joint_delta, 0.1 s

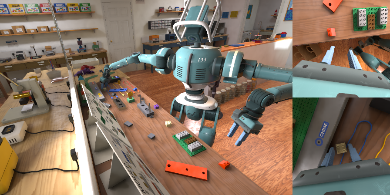R joints 95 111 -115 56 -93 51 33, 108 -858 36, 5 -40 -91, -99 -12 0, 43. L joints 38 88 -45 131 -93 67 -7, 355 299 99, 21 -25 -95, -75 -66 1, 43. Torso joints 436. Base. Camera 983 290 583, -72 -53 -45, -57 82 -6

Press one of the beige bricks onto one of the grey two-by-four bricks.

R517484456475524477490500 L500501500500500499500500 B500500500
